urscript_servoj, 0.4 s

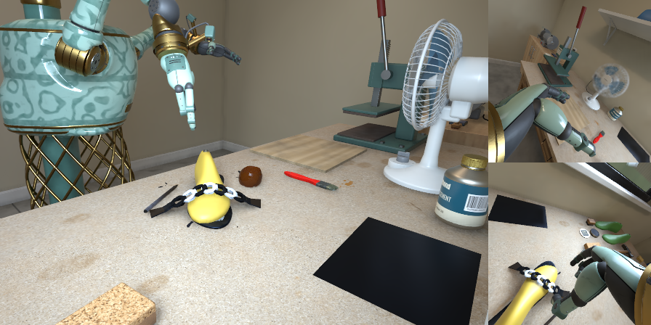R joints 158 4 -38 110 -6 -25 60, 359 -397 187, 20 21 -96, 9 -98 -20, 42, tips 13 3 98, 12 79 102, 5 37 63. L joints 143 65 51 138 46 37 -17, 418 88 291, 37 -88 -29, -88 -43 19, 81, tips 13 10 103, 18 -89 104, 3 -89 105. Torso joints 608. Camera 418 -1004 307, 6 94 -32, 100 -5 4
servoj([2.7613, 0.0698, -0.6675, 1.9244, -0.0992, -0.4390, 1.0459]) # right
rq_move(121) # right
set_thumb([0.013, 0.003, 0.098]) # right
set_index([0.012, 0.079, 0.102]) # right
set_middle([0.005, 0.037, 0.063]) # right
servoj([2.5031, 1.1261, 0.8931, 2.4076, 0.8069, 0.6484, -0.2918]) # left
rq_move(0) # left
set_thumb([0.013, 0.010, 0.103]) # left
set_index([0.018, -0.089, 0.104]) # left
set_middle([0.003, -0.089, 0.105]) # left
set_torso([0.608])

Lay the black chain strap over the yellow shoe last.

servoj([2.8513, 0.0133, -0.6779, 1.9840, -0.1017, -0.4900, 1.0313]) # right
rq_move(65) # right
set_thumb([0.013, -0.010, 0.103]) # right
set_index([0.012, 0.089, 0.103]) # right
servoj([2.4996, 1.1229, 0.8922, 2.4016, 0.8061, 0.6449, -0.2922]) # left
